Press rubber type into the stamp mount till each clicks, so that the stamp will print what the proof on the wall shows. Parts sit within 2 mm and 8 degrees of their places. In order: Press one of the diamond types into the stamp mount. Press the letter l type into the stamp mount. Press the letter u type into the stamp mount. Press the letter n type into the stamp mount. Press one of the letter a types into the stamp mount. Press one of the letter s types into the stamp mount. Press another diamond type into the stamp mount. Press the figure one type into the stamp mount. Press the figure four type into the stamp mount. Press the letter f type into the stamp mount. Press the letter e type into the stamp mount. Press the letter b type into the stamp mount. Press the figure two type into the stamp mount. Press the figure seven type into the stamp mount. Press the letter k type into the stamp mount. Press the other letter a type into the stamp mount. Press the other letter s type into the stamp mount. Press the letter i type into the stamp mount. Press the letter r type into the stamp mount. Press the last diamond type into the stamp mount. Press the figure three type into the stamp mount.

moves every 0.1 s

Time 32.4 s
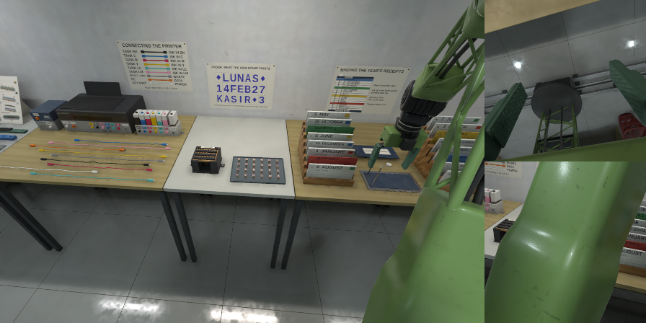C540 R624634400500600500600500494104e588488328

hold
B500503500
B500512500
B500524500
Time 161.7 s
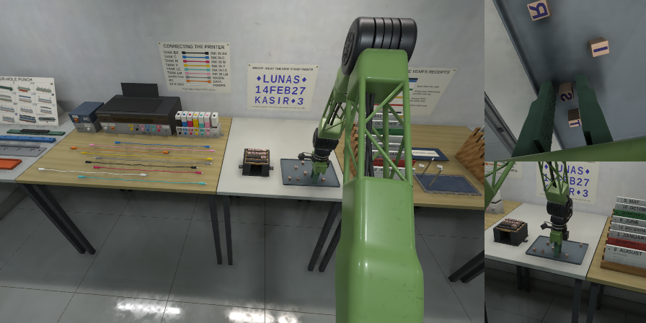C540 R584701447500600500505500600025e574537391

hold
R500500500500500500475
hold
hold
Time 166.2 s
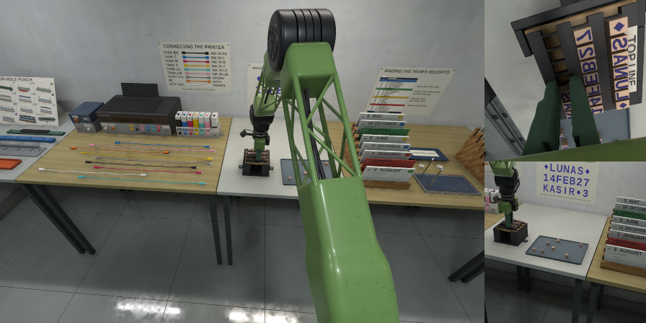C540 R517682465499600500507500600013e529533388

R500499500500500500510
R500499500500500500504
hold
hold
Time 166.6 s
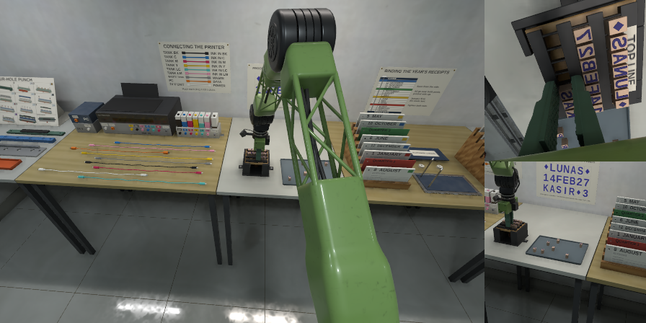C540 R517682465499600500507500600017e529533388

R500497500
R501487500
R508479499
R524477497
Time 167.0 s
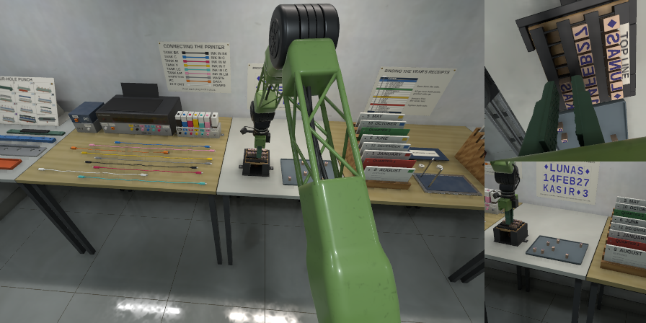C540 R518677465499600500507500600017e531530386

R540484495500499499500
R551497493
R554510493
R555517493
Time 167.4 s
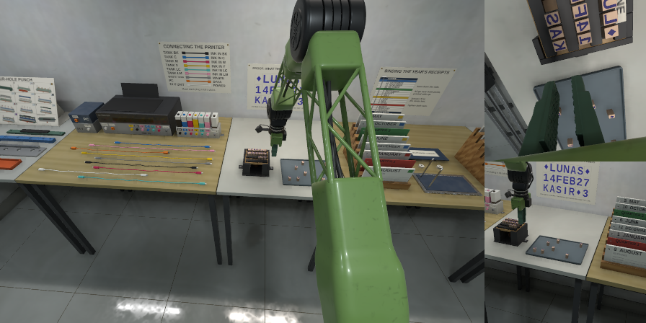C540 R538675462500600500506500600017e543526384

R554519492
R553521493
R552524493500499500500
R550526493
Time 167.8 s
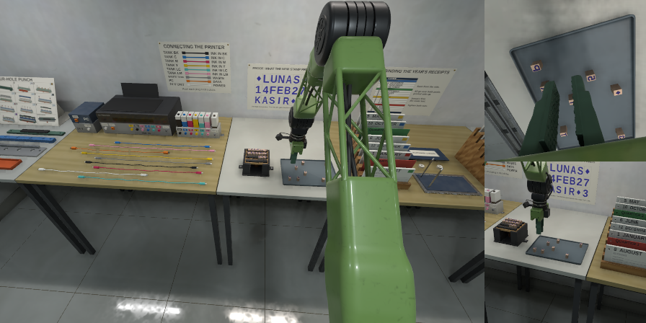C540 R561684459500600500505500600017e557530388

R543524494
R529521496
R516514498
R506506499
